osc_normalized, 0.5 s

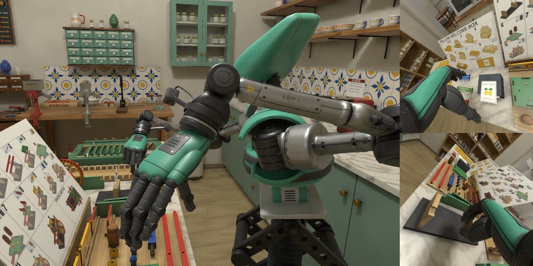R 524 11 956, 5 22 -97, -16 96 21, 13, tips 15 33 124, 24 61 125, 6 61 126, -10 40 66, -21 39 60. L 235 568 1130, 1 0 -100, -57 -82 -1, 96, tips 15 12 123, 21 -106 124, 4 -106 125, -13 -107 122, -28 -104 102. Base. Camera 105 936 1366, 19 -95 -25, -98 -20 2

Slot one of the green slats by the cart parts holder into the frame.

[-0.211, 0.573, -0.049, -0.190, 0.057, 0.435, 0.74, 0.000, 0.000, 0.000, 0.000, 0.000, 0.000, 0.000, 0.000, 0.000, 0.000, 0.000, 0.000, 0.000, 0.000, 0.000, 0.000, 0.000, 0.000, 0.000, 0.000, 0.000, -1.00, 0.000, 0.000, 0.000, 0.000, 0.000, 0.000, 0.000, 0.000, 0.000, 0.000, 0.000, 0.000, 0.000, 0.000, 0.000, 0.000, 0.000, 0.000]
